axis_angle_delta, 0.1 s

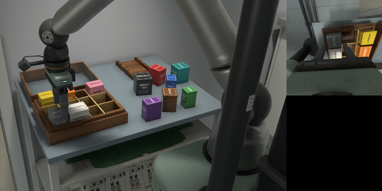R 406 356 105, 0 1 -100, 100 2 0, 59. Base. Camera -416 553 620, 75 -44 -50, -48 -88 4

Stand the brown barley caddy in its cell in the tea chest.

position: -0.1 -3.7 0.5; rotation: 0.00 0.01 -1.00 3.2
base: 0.0 0.0 0.0
